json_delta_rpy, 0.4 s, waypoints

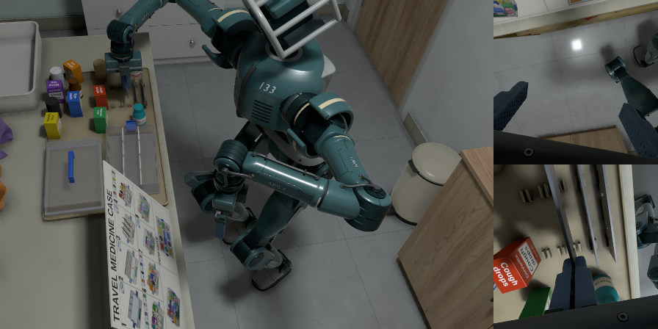R 333 -391 895, 1 0 -100, -93 38 -1, 2. L 381 268 1022, 0 0 -100, -72 -69 0, 110. Base. Camera 783 780 2008, -42 -48 -77, -82 57 9

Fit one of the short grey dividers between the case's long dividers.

{"right": {"position": {"x": 0.3, "y": 0.6, "z": 33.6}, "rotation": {"roll": 0.0, "pitch": 0.2, "yaw": 0.0}, "grip": 0.00}, "left": {"position": {"x": 0.1, "y": 0.0, "z": 0.0}}}
